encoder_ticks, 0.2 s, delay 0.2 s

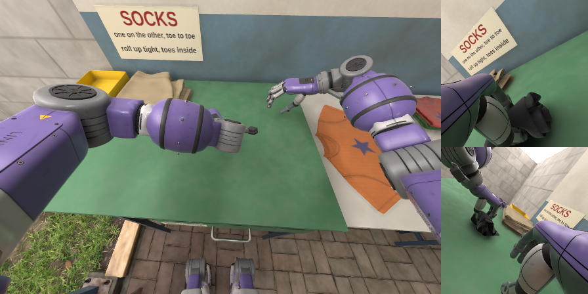R joints 80 38 -32 60 104 -80 -74, 602 -211 912, 9 36 -93, 23 90 37, 41, tips 15 19 124, 21 75 125, 4 75 125, -13 76 122. L joints 104 16 -106 102 21 -100 117, 549 29 853, 31 13 -94, -86 -38 -34, 12, tips 17 -26 125, 20 -54 127, 3 -53 127, -12 -48 122. Torso joints 408. Base. Head 0 55. Camera 166 0 1277, 57 0 -82, 0 -100 0
2953,2478,1686,2726,3233,1136,1209,41,15,19,124,21,75,125,4,75,125,-13,76,122,3235,2233,841,3213,2291,911,3382,12,17,-26,125,20,-54,127,3,-53,127,-12,-48,122,408,0,0,2048,2047,2674

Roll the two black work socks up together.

2952,2478,1686,2726,3233,1136,1209,41,15,19,124,21,75,125,4,75,125,-13,76,122,3236,2242,868,3249,2332,911,3361,0,18,-57,115,19,-34,118,5,-40,121,-13,-48,122,408,0,0,2048,2047,2675
